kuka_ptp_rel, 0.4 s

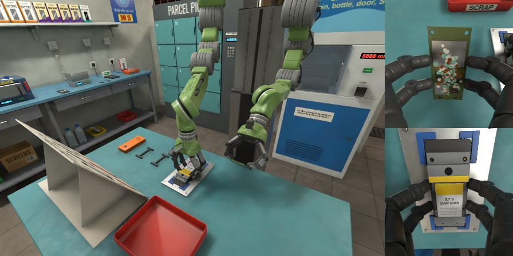R joints -22 28 41 11 28 -94 140, 588 5 885, 2 0 -100, 1 -100 0, 47, tips 18 -31 146, 18 32 146, -18 32 146, -18 -31 146. L joints -1 -43 60 80 16 -61 106, 538 187 955, 71 -2 -70, -2 -100 0, 43, tips 18 29 131, 18 -29 131, -18 -29 131, -18 29 131. Torso joints 816. Base. Camera 991 345 1357, -69 -54 -48, -59 81 -5

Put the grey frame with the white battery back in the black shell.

R: PTP_REL {A1 -0.10, A2 -1.45, A3 2.59, A4 0.01, A5 0.58, A6 -1.43, A7 0.70}
R: GRIP(31.3)
L: PTP_REL {A1 -0.02, A2 -0.29, A3 0.05, A4 0.29, A5 -0.03, A6 0.02, A7 0.02}
L: GRIP(28.1)
